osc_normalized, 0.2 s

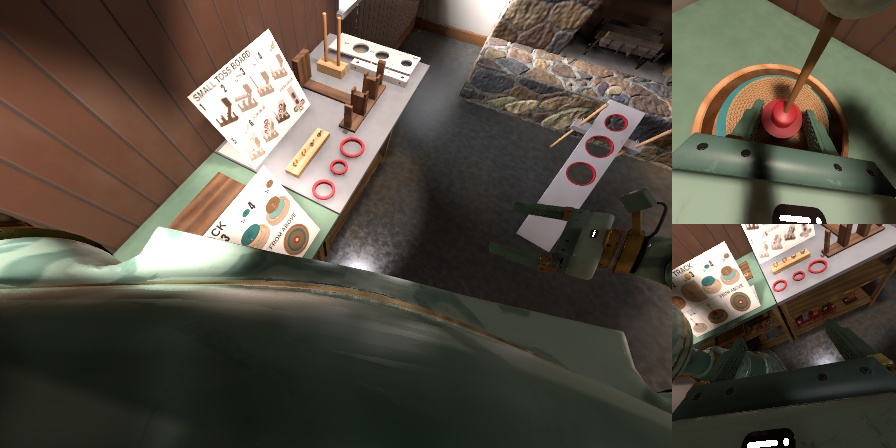R 318 -280 334, 36 73 -58, 87 -49 -7, 110. L -296 516 101, -8 78 -62, 100 9 0, 56. Base. Camera 78 13 737, 39 9 -92, 22 -97 0

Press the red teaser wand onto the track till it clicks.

[0.000, 0.000, 0.000, 0.000, 0.000, 0.000, -1.00, 0.000, 0.000, 0.000, 0.000, 0.000, 0.000, -0.01, 0.000, 0.000, 0.000]
